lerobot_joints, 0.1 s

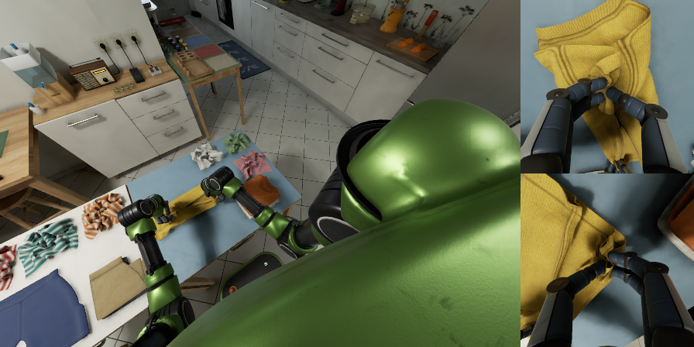R joints -17 0 106 14 -68 158, 500 -69 845, 0 0 -100, -79 -61 0, 2, tips 0 -9 141, 12 11 144, -12 11 144. L joints -5 4 102 14 -68 160, 549 158 851, 0 0 -100, 91 -42 0, 0, tips 0 7 140, 12 -9 143, -12 -9 143. Torso joints 645. Base. Camera 90 -39 1637, 43 -31 -85, -58 -82 0
{"right_j1.pos": -16.7, "right_j2.pos": 0.1, "right_j3.pos": 105.8, "right_j4.pos": 14.1, "right_j5.pos": -68.3, "right_j6.pos": 158.4, "right_grip.pos": 2, "right_thumb_x.pos": 0.0, "right_thumb_y.pos": -8.6, "right_thumb_z.pos": 141.1, "right_index_x.pos": 11.5, "right_index_y.pos": 10.7, "right_index_z.pos": 143.6, "right_middle_x.pos": -11.5, "right_middle_y.pos": 10.6, "right_middle_z.pos": 143.9, "left_j1.pos": -4.8, "left_j2.pos": 4.1, "left_j3.pos": 102.0, "left_j4.pos": 13.6, "left_j5.pos": -68.3, "left_j6.pos": 159.5, "left_grip.pos": 0, "left_thumb_x.pos": 0.0, "left_thumb_y.pos": 7.2, "left_thumb_z.pos": 140.0, "left_index_x.pos": 11.5, "left_index_y.pos": -9.5, "left_index_z.pos": 143.2, "left_middle_x.pos": -11.5, "left_middle_y.pos": -9.2, "left_middle_z.pos": 142.9, "t1.pos": 645.4, "forward.pos": 0.0, "left.pos": 0.0, "turn_left.pos": 0.0}

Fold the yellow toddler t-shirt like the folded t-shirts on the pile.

{"right_j1.pos": -16.8, "right_j2.pos": 0.1, "right_j3.pos": 105.7, "right_j4.pos": 14.1, "right_j5.pos": -68.2, "right_j6.pos": 158.5, "right_grip.pos": 18, "right_thumb_x.pos": 0.0, "right_thumb_y.pos": -21.6, "right_thumb_z.pos": 145.1, "right_index_x.pos": 11.5, "right_index_y.pos": 20.7, "right_index_z.pos": 146.6, "right_middle_x.pos": -11.5, "right_middle_y.pos": 20.6, "right_middle_z.pos": 146.9, "left_j1.pos": -4.7, "left_j2.pos": 3.9, "left_j3.pos": 102.2, "left_j4.pos": 13.6, "left_j5.pos": -68.4, "left_j6.pos": 159.5, "left_grip.pos": 17, "left_thumb_x.pos": 0.0, "left_thumb_y.pos": 21.2, "left_thumb_z.pos": 146.0, "left_index_x.pos": 11.5, "left_index_y.pos": -20.5, "left_index_z.pos": 147.2, "left_middle_x.pos": -11.5, "left_middle_y.pos": -20.2, "left_middle_z.pos": 146.9, "t1.pos": 645.4, "forward.pos": 0.0, "left.pos": 0.1, "turn_left.pos": 0.0}
